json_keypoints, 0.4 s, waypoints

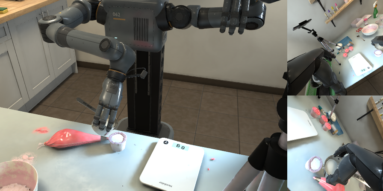R 593 69 130, 5 -28 -96, 98 18 0, 69, tips 17 5 123, 27 90 125, 6 92 125, -16 84 121. L 452 404 451, 0 0 -100, -100 0 0, 96, tips 17 13 122, 29 -106 123, 6 -107 125, -18 -107 121. Camera 1218 372 670, -81 -23 -54, -28 96 0
{"right": {"points": [587.3, 103.0, 245.0, 549.6, 61.1, 130.1, 637.0, 77.2, 130.0], "thumb": [17.3, 5.4, 123.4], "index": [27.5, 89.5, 124.9], "middle": [5.6, 92.1, 124.5], "ring": [-15.9, 84.3, 121.3]}, "left": {"points": [452.4, 404.5, 571.4, 394.3, 404.5, 451.5, 510.3, 404.4, 451.4], "thumb": [16.8, 12.6, 122.0], "index": [29.1, -106.0, 123.5], "middle": [5.6, -106.9, 124.6], "ring": [-18.0, -107.0, 121.0]}}

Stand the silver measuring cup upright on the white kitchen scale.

{"right": {"points": [586.2, 107.3, 239.7, 557.1, 63.0, 126.0, 629.6, 76.3, 126.1], "thumb": [19.0, 35.4, 119.5], "index": [26.5, 73.1, 124.7], "middle": [5.6, 80.8, 124.3], "ring": [-16.1, 81.9, 121.0]}, "left": {"points": [452.2, 404.5, 571.5, 394.1, 404.5, 451.5, 510.1, 404.4, 451.5]}}
